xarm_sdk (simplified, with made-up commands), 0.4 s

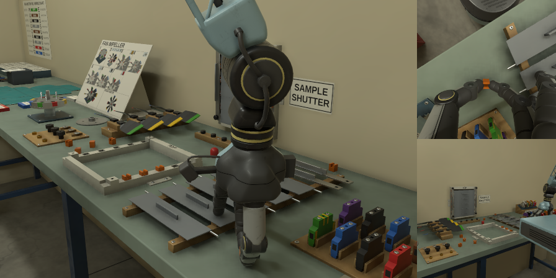R 542 -312 877, 4 10 -99, 39 92 11, 8, tips 0 -18 175, 30 107 171, 0 14 177, -30 107 171. Camera 214 -790 1225, 46 84 -29, 88 -48 0
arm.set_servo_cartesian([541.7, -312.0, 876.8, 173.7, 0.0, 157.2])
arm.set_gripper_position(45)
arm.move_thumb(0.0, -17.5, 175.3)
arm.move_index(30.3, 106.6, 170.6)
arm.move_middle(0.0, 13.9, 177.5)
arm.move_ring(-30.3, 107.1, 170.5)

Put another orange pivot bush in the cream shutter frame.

arm.set_servo_cartesian([544.0, -295.0, 927.5, 173.2, 0.0, 150.9])
arm.set_gripper_position(0)
arm.move_thumb(0.0, -7.5, 171.3)
arm.move_index(30.3, 105.2, 171.6)
arm.move_middle(0.0, -1.4, 171.3)
arm.move_ring(-30.3, 98.8, 174.5)
